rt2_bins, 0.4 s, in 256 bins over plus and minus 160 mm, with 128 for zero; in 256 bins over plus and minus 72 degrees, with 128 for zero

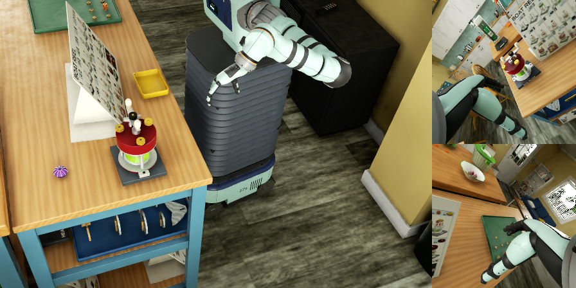R 465 -212 315, 0 0 -100, 44 -90 0, 81, tips 13 -10 103, 20 89 104, 5 90 105. L 356 447 249, 0 0 -100, -100 0 0, 81, tips 13 10 103, 18 -89 104, 3 -90 105. Base. Camera 977 1331 1188, -39 -56 -73, -86 50 8

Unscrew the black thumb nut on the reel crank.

0 128 128 128 128 128 128 0 128 128 128 128 128 128 128 128 128 128 128 128 128 128 128 0 128 128 128 128 128 128 128 128 128 129 220 126
